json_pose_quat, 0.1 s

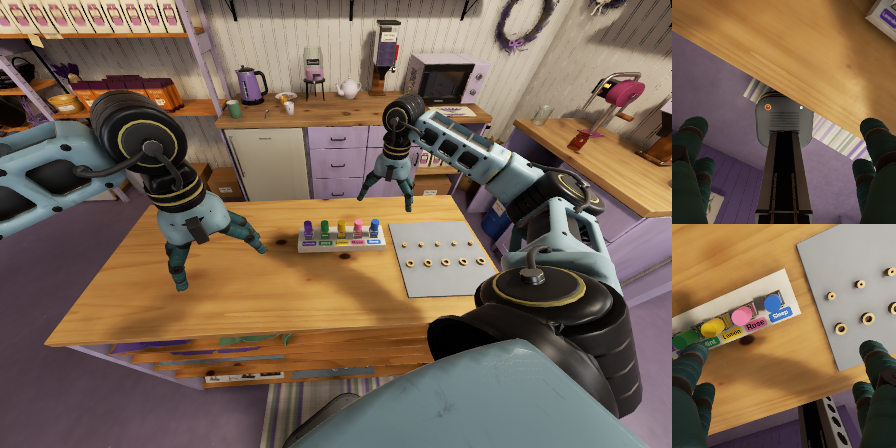R 435 -409 237, 1 0 -100, -79 -61 -1, 112, tips 18 -66 131, 19 66 131, -19 66 131, -19 -66 131. L 409 8 313, 0 0 -100, 0 -100 0, 112, tips 19 66 131, 19 -66 131, -19 -66 131, -19 66 131. Head -33 47. Camera 112 -37 637, 57 -37 -73, -54 -84 0
{"right": {"position": [0.435, -0.409, 0.237], "rotation": [0.002, -0.897, 0.441, -0.002], "gripper": 0.112, "thumb": [0.018, -0.066, 0.131], "index": [0.019, 0.066, 0.131], "middle": [-0.019, 0.066, 0.131], "ring": [-0.019, -0.066, 0.131]}, "left": {"position": [0.409, 0.008, 0.313], "rotation": [0.000, -1.000, 0.000, -0.001], "gripper": 0.112, "thumb": [0.019, 0.066, 0.131], "index": [0.019, -0.066, 0.131], "middle": [-0.019, -0.066, 0.131], "ring": [-0.019, 0.066, 0.131]}, "head": [-0.575, 0.821]}

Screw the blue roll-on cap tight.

{"done": true}
